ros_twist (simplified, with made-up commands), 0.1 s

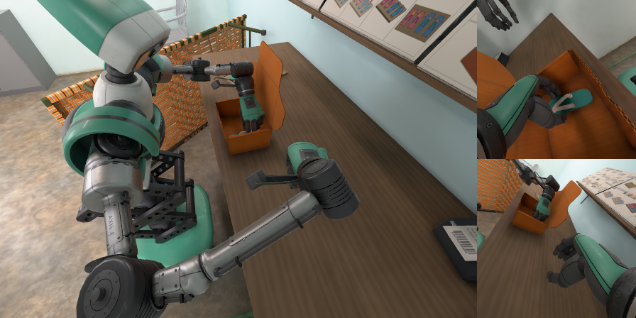R 489 -319 959, 7 25 -97, 27 93 26, 38, tips 15 20 124, 21 73 125, 3 74 125, -12 74 122, -28 76 109. L 452 -8 830, -1 0 -100, -10 100 0, 41, tips 15 -18 125, 23 -75 126, 6 -74 126, -10 -40 63, -21 -39 58. Base. Camera 317 -602 1369, 10 65 -75, 98 -20 -4

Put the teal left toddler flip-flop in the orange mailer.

right_twist: {linear: {x: 0.000, y: 0.000, z: 0.000}, angular: {x: 0.00, y: 0.00, z: 0.00}}
right_gripper: {position: 0.038}
right_thumb: {thumb_x: 0.000, thumb_y: 0.000, thumb_z: 0.000}
right_index: {index_x: 0.000, index_y: 0.000, index_z: 0.000}
right_middle: {middle_x: 0.000, middle_y: 0.000, middle_z: 0.000}
right_ring: {ring_x: 0.000, ring_y: 0.000, ring_z: 0.000}
right_little: {little_x: 0.000, little_y: 0.000, little_z: 0.000}
left_twist: {linear: {x: 0.001, y: 0.011, z: 0.033}, angular: {x: 0.00, y: 0.00, z: 0.00}}
left_gripper: {position: 0.042}
left_thumb: {thumb_x: 0.000, thumb_y: 0.000, thumb_z: 0.000}
left_index: {index_x: 0.000, index_y: 0.000, index_z: 0.000}
left_middle: {middle_x: 0.000, middle_y: 0.000, middle_z: 0.000}
left_ring: {ring_x: 0.000, ring_y: 0.000, ring_z: 0.013}
left_little: {little_x: 0.000, little_y: 0.000, little_z: 0.000}
cmd_vel: {linear: {x: 0.000, y: 0.000}, angular: {z: 0.00}}
